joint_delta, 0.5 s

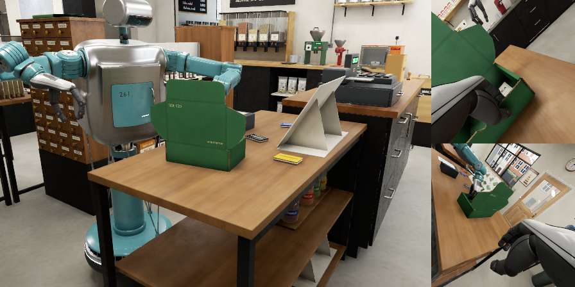R joints 78 83 -55 100 117 -61 -36, 499 -373 204, 14 15 -98, 65 73 21, 33, tips 15 23 125, 21 71 126, 4 71 125. L joints 88 40 -87 95 94 -52 -23, 525 95 52, 0 0 -100, -29 96 0, 0, tips 16 -39 124, 21 -52 125, 5 -51 125. Torso joints 243. Base. Camera 1520 -668 425, -73 61 -30, 64 77 0

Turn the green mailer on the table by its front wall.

R500500500500500500500499t500500500 L492438541307665357141501t501481492i498513495m500505497
